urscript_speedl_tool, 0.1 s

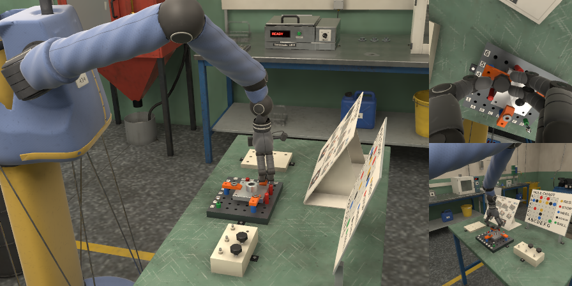R 120 871 1600, 1 100 0, 6 0 -100, 31, tips 0 -27 158, 15 26 160, -15 26 159. Base. Camera 945, -3 42 91, 100 6 0

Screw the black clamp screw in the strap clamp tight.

speedl(in_tool([-0.006, -0.001, 0.007, -0.06, -0.03, -1.43]), a=5)
rq_move(215)
set_thumb([0.000, 0.042, 0.008])
set_index([0.000, -0.050, 0.003])
set_middle([0.000, -0.041, 0.001])
set_base([0.000, 0.000, 0.00])
